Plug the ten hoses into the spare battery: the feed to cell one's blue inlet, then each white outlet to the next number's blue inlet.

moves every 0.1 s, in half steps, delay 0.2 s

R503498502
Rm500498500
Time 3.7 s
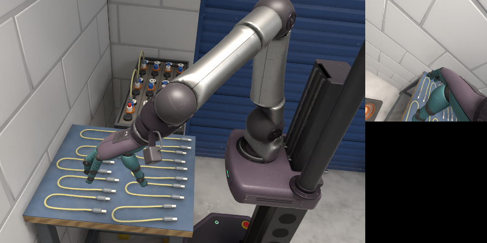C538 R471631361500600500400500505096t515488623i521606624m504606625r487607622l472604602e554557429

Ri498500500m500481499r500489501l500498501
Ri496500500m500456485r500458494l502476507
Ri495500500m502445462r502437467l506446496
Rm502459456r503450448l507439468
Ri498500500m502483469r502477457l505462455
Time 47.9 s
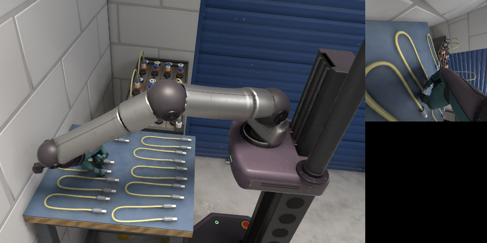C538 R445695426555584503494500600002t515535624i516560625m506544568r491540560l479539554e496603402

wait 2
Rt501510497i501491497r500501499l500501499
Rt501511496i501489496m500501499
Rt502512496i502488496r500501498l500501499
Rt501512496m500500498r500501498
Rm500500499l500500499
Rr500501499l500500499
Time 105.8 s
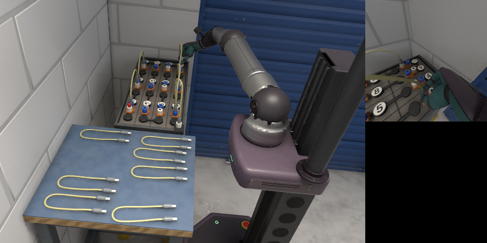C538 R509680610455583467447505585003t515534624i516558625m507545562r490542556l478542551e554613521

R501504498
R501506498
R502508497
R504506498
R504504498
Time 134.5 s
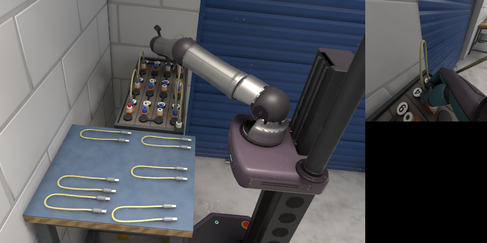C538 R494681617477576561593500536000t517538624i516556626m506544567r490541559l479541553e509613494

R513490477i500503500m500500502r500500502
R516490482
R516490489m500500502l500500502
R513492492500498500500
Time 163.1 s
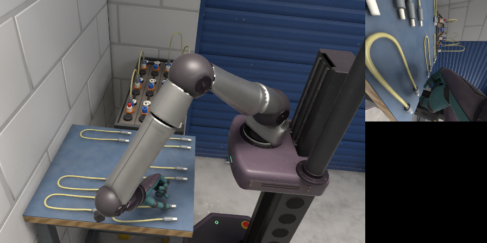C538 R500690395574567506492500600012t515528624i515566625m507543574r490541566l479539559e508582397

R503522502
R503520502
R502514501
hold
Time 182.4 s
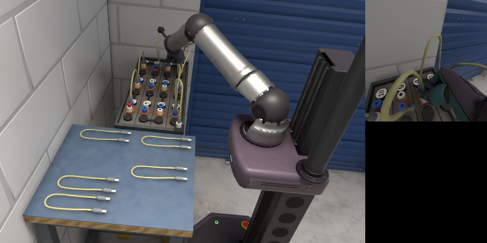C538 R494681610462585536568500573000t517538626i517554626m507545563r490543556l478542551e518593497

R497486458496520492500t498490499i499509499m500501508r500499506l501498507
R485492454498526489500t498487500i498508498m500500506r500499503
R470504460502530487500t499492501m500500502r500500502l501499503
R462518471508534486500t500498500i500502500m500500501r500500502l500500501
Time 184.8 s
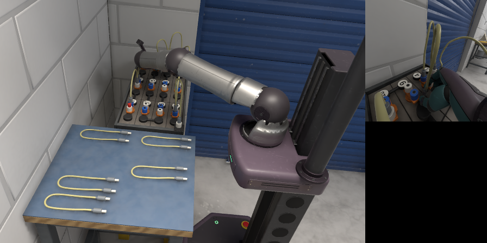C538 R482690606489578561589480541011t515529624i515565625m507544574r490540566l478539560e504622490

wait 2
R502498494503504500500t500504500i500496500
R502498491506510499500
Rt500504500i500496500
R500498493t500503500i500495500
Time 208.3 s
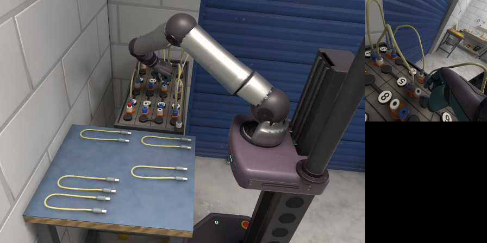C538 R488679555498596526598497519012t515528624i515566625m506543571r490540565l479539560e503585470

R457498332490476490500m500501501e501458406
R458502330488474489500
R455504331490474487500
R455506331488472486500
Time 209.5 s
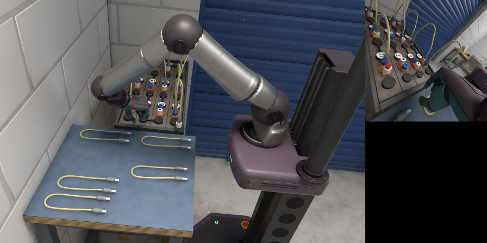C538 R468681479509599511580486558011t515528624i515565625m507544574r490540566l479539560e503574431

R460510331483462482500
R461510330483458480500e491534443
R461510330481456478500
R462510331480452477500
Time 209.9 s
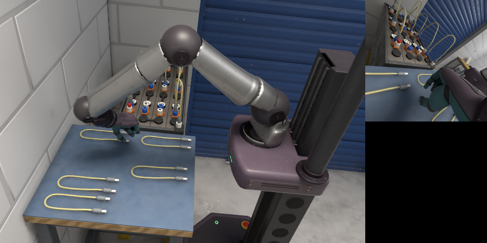C538 R462682453517598506567484573011t515528624i515565625m507544574r490540566l479539560e502577420

R462510331478450479500
R465510331477448477500
R467512335478448479500
R470514344479452482500
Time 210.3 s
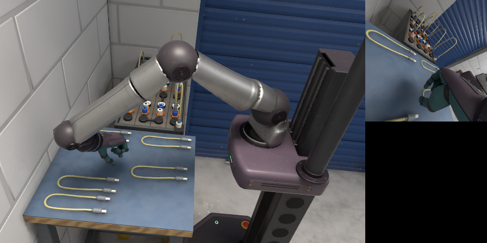C538 R456684430526596503548485586011t515528624i515565625m507544574r490540566l479539560e500583411

R473516359479456484500
R481518380481464488500
R486518402483472492500
R491516426487480498500
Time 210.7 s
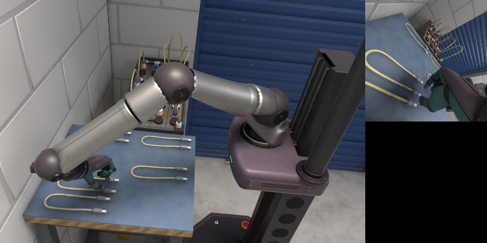C538 R451686402537593500519492598011t515528624i515565625m507544574r490540566l479539560e499593402

R496514449490486500500
R497508470
hold
hold
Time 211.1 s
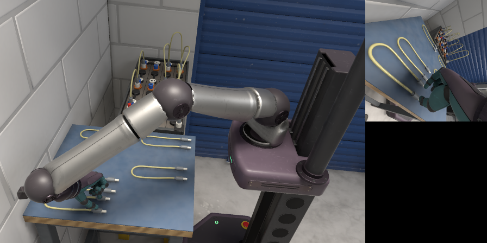C538 R449688389541591499506499600011t515528624i515565625m507544574r490540566l479539560e499599397

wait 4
R502498504
R504498505
hold
hold
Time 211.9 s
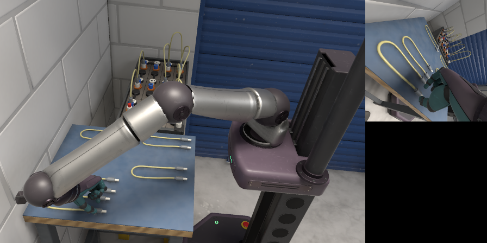C538 R449689387540591498504500600011t515528624i515565625m507544574r490540566l479539560e499600396

hold
hold
R502506501
R502512501
R500520503500502497500
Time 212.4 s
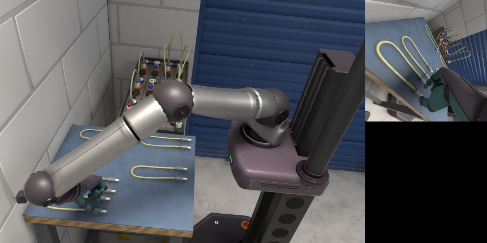C538 R449689387540591498504500600011t515528624i515565625m507544574r490540566l479539560e499600396

R500522503
R500522503
R503520502500502497500
hold
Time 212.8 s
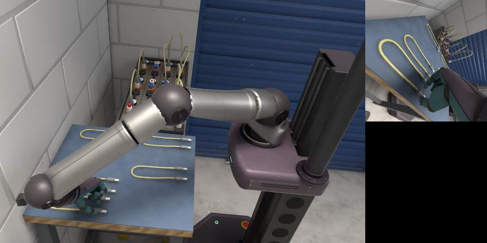C538 R448692387541591498505500600011t515528624i515565625m507544574r490540566l479539560e499602396

hold
hold
hold
Rt500505500i501495500
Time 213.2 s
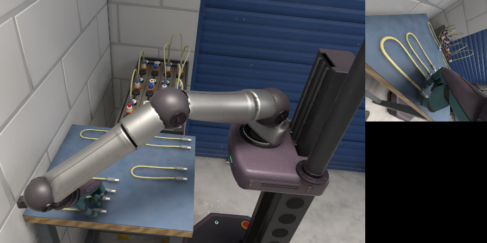C538 R449694387542591497506500600011t515528624i515565625m507544574r490540566l479539560e498604396

hold
Ri501495500
Rt500504500i500495500
Rt500504500i500495500
Rt500501500i500499500
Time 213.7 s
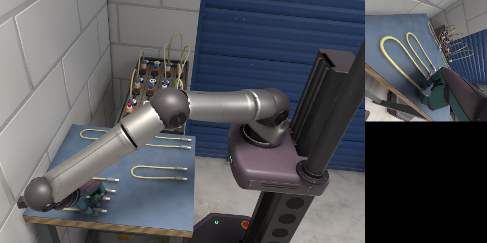C538 R449694387542591497506500600005t515532624i516561625m507544574r490540566l479539560e498605396

Rt500506498i501494498m500500499r500500499l500500499
Rt501512495i502488495m500500497r500500497l501500497
Rt502515494i503485494
Rm500500497r500500497l501501497
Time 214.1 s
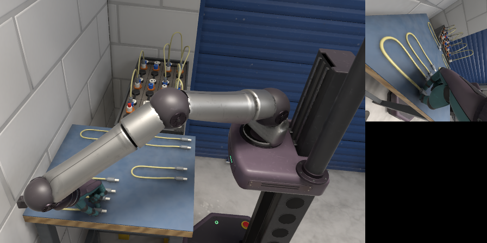C538 R449694387542591497506500600004t515533625i516559626m507544574r490540566l479539560e498605396

Rt501516495i502486495m500500497r500500497l501500497
Rm500500497
Rm500500497r500500497l500500498
hold
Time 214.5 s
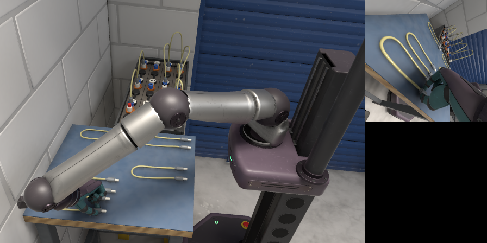C538 R449694387542591497506500600001t515534624i517558625m507544570r490540562l479539556e498605396

Rt502514495i503485494m500500497r500501497l500501498
hold
Rm500500497l500501498
hold
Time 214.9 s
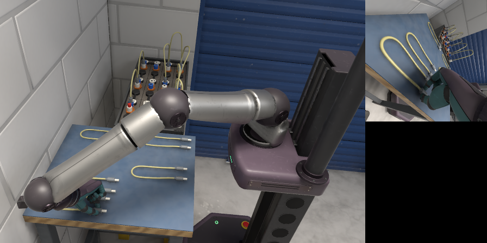C538 R449694387542591497506500600001t515535624i516558625m507544566r490540558l479540553e498605396

Rt502515495m500501498r499501499l500501499
Rt501511497i501489496r500501499
Rt500504499i500496499m500500501
Rt500499500i500501500r500499501l500499501
Rt500497500i500503500r500499501
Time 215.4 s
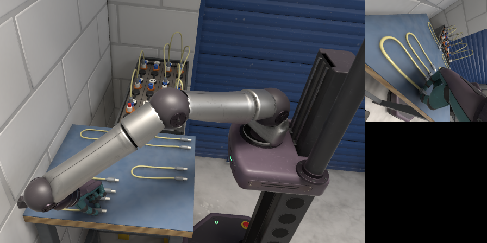C538 R449694387542591497506500600002t515534624i516558625m507545563r490541557l478541551e498605396

Rt500497500i500503500
hold
Ri500502500m500500502r500500502l501500501
Rt500499500i499502500m500499505r500499503l501499504
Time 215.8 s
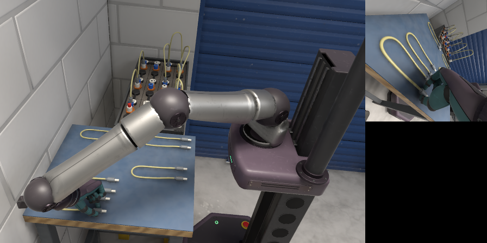C538 R449694387542591497506500600007t515531624i516561625m507544565r490540558l478540552e498605396

Ri499502500m500500504r500501504l500499503
Rt500499500m499501504r500500504
Rm499501503l500500502
Rr500500502
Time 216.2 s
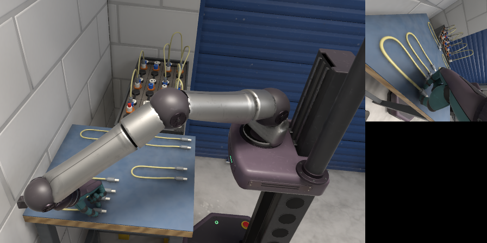C538 R449694387542591497506500600009t515530624i516564625m507544569r490540561l479539555e498605396

Rm500500502r500500502
Rm500500502r500500502l500500502
Rr500500502
Rl500500502
Rm500499501
Rt500504500i500495500m500499501
R502502501
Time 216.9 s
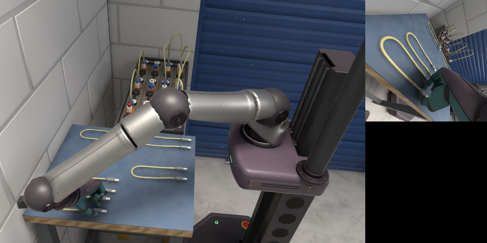C538 R449694387542591497506500600009t515530624i515564625m506544573r490540566l478539559e498605396

Rt500504500i500495500
R502504501t500504500i500494500
Rt501502500i501496499
Rt502508497i502490496m500500498r500500498l501500498
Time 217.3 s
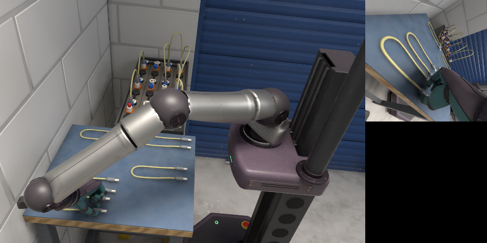C538 R449695387542591497506500600004t515533624i515560626m506543574r490540566l478539559e498605396

Rt502514495i503485494m500500497r500500497
Rt502515495m500500497l501501497
R502500501t502515495i502485494m500500497r500500497
R502498501m500500497r500500497l500500498
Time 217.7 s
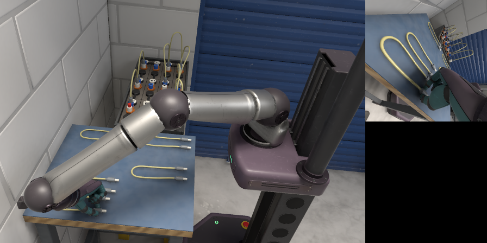C538 R449695387542591498506500600002t515534624i516558625m506544572r491540564l479539558e498605396

R502496501m500500497l500500498
Rm500500497r499500497l500500498
hold
Rm500500497r500501497l500501498
hold
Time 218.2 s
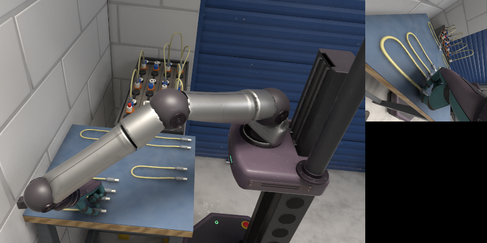C538 R449695387542591497506500600002t515534624i516558625m506544568r490540560l479540555e498605396

Rm500500497r500501498l500501498
hold
R503496502t502517494i503484494m500501498r499501499
R503484502500498503500t502518494i503483493l500501499e501488506
R503468502501496506500i503482493r500501499
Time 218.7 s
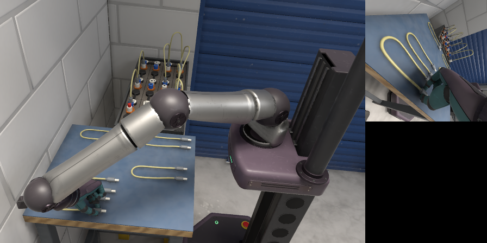C538 R449694387542591497506500600002t515534624i516558625m506544564r490541557l478541552e498605396

R503444502500494510500r500502499
R502422504498490513500
R503398510496486519500
R500380517493484522500
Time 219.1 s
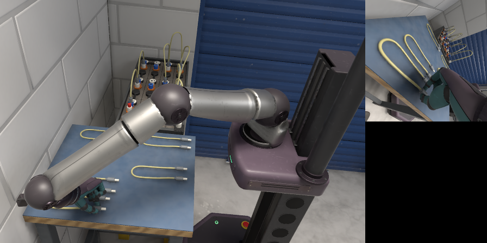C538 R449691388540591498504500600002t515534624i516558625m506545563r490542556l478542551e499601397

R498366529490482530500
R495356539486480535500
R493352550483478540500
R491350561479476544500e602356577
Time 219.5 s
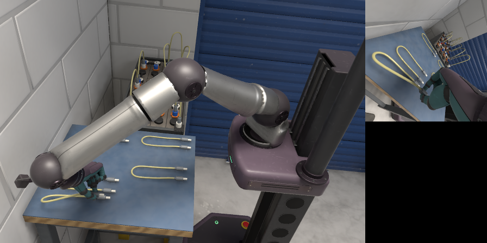C538 R448675389530595498497503600002t515534624i516558625m506545563r490543556l478542551e506583399

R488354572475474546500
R485358579473474549500
R485364586470474550500
R484368594469474551500
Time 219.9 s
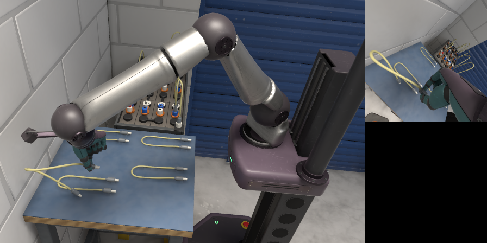C538 R445653397510599490483511598002t515534624i516558625m506545563r490543556l478542551e520561410

R486372605469474551500
R491378614469474551500
R497394616472476547500
R503410615477478540500
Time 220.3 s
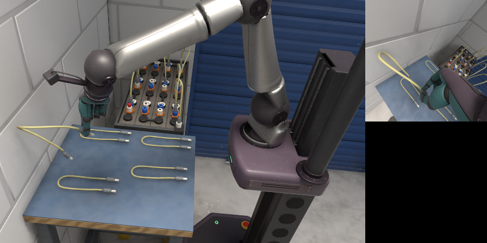C538 R442635408489597476468519593002t515534624i516558625m506545563r490543556l478542551e539546424

R507428610480482533500
R511442608484484528500
R517452610487486523500
R521460614490486520500
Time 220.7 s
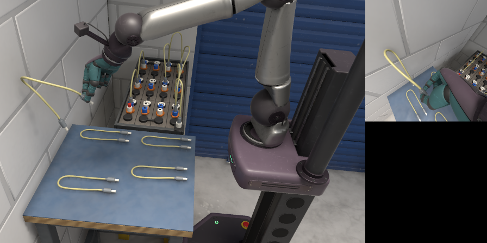C538 R440618426471586458450523583002t515534624i516558625m506545563r490543556l478542551e555540434

R528470622492486517500
R532478627494488515500
R539488635495488514500
R545498642496488512500
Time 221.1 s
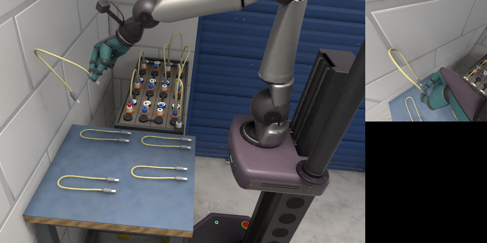C538 R442612440466580451442523578002t515535624i516558625m506545563r490543556l478542551e563539437

R557508651496488512500
R566520658496488512500
R575532660495486514500
R582544657494486515500
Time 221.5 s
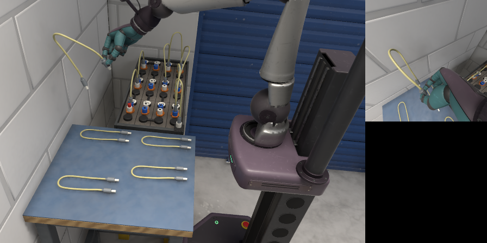C538 R448611463464576446435521573002t515535624i516558625m506545563r490543556l478542551e564539440

R588556652492486517500
R594566644491488518500
R600578636490490520500
R602588627490490520500t503518494
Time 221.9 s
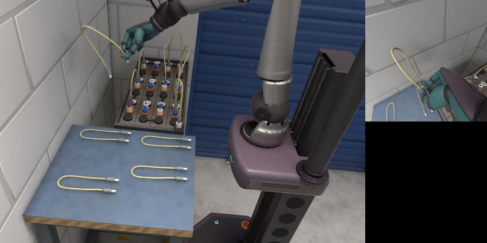C538 R460617487463571441429520568002t515535624i516558625m506545563r490543556l478542551e560540446

R600602616490490520500
R596614605489490522500
R585626590490490523500
R572634574489492524500
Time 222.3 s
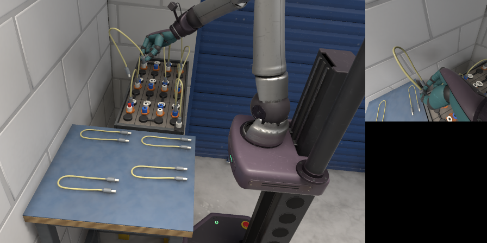C538 R474629506460564435424516563002t515535624i516558625m506545563r490543556l478542551e553544461

R556638555489492524500
R544638538490494523500
R530638523492494521500
R520634510493494520500
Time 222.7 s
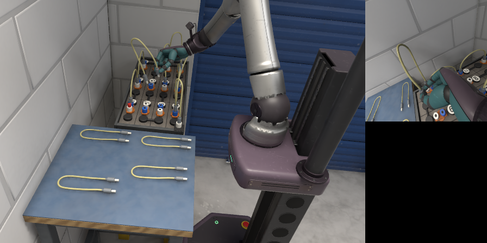C538 R486648519456555429419511558002t515535624i516558625m506545563r490543556l478542551e549556483

R510622500493496520500
R504604495494496518500
R500580493495498514500
R500558493497498510500
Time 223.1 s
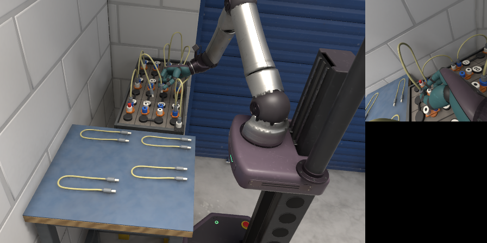C538 R489669522453547425417504555002t515535624i516558625m506545563r490543556l478542551e548572501

R499534494
hold
hold
hold
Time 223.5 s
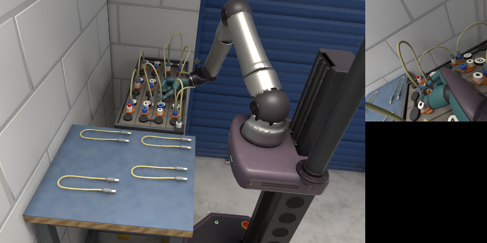C538 R489679521451542424416500554002t515535624i516558625m506545563r490543556l478542551e549582508

hold
hold
hold
R501498496
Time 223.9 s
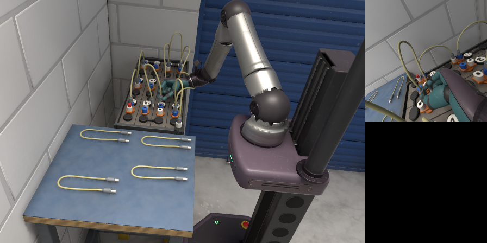C538 R489680521451542424416500554002t515535624i516558625m506545563r490543556l478542551e549583509

R500498493
hold
hold
hold
hold
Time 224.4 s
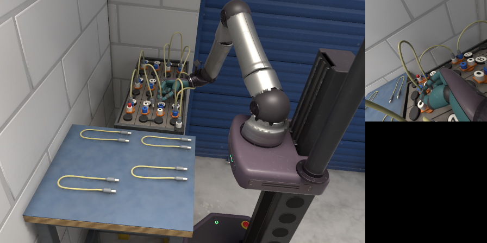C538 R489680521451542424416500554002t515535624i516558625m506545563r490543556l478542551e549583509

R501502498502500497500
R503506500505500494500
R503508500508500493500
R503510500506500495500
R503510500
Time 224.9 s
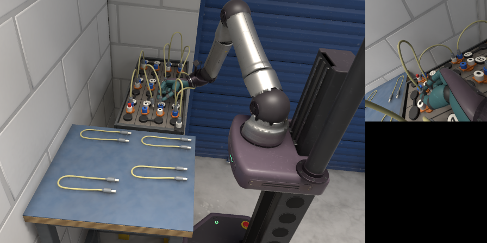C538 R489680521451543424416500554002t515535624i516558625m506545563r490543556l478542551e548583508

R501510498
R501508498
R503506500
hold
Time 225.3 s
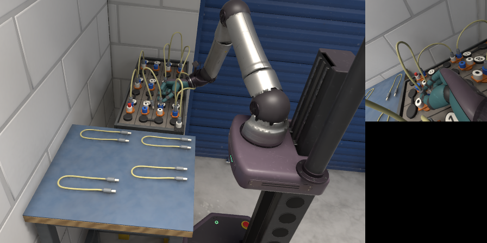C538 R489682521453546425416501554002t515535624i516558625m506545563r490543556l478542551e548583508

hold
R501500498t501517493i503483493
hold
hold
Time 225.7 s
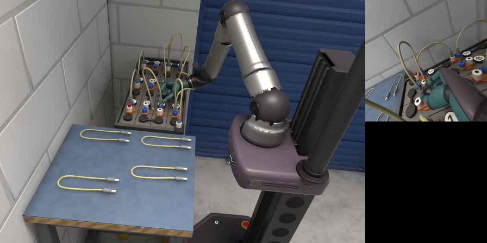C538 R489683521453546425416501554002t516535624i516558625m506545563r490543556l478542551e548583509

hold
R501500498
R501504498
R503508500
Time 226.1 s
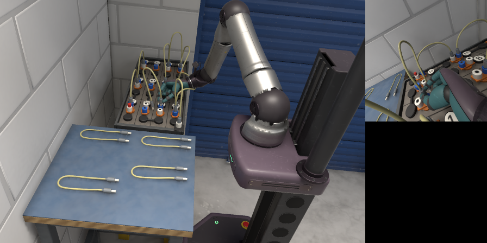C538 R489683521453546425416501554002t516535623i516558625m506545563r490543556l478542551e548583509

R504512498
R504514498
R502516497
R502518497
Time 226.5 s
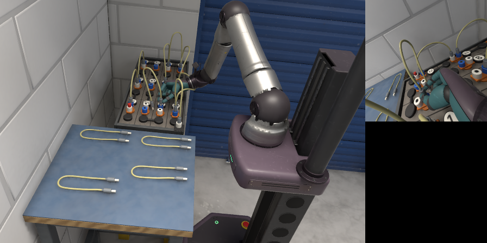C538 R489684521452546425416501554002t516535623i516558625m506545563r490543556l478542551e548584509

Rt499516494i503482493
hold
hold
hold
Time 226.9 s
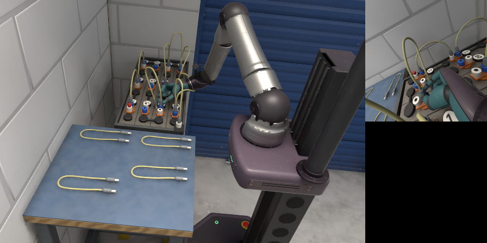C538 R489685522452546425416500554002t517535623i516558625m506545563r490543556l478542551e548585510

hold
hold
hold
R501502496501500498500t498508498i501491497
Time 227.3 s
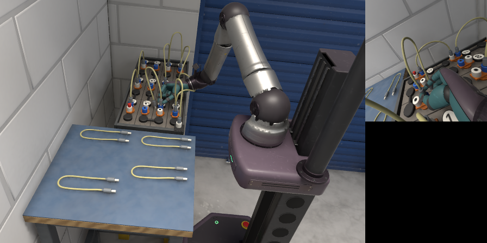C538 R489685522452546425416500554002t518535623i516558625m506545563r490543556l478542551e548585510

R500496497t499500500i500499500
R500488497508500496500t500498500i500502500
R498480496513500492500t500497500i500503500
R498472496520500487500
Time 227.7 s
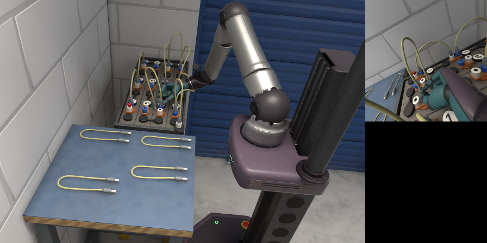C538 R489685522452547425416501554004t517534624i516559626m506545563r490543556l478542551e548585510

R498466496524500485500
R498468496524500485500
R498472496521500488500t499500500i499502500m500501503r500500503l500500502
Rt498499500m500499507r500498506l501498505
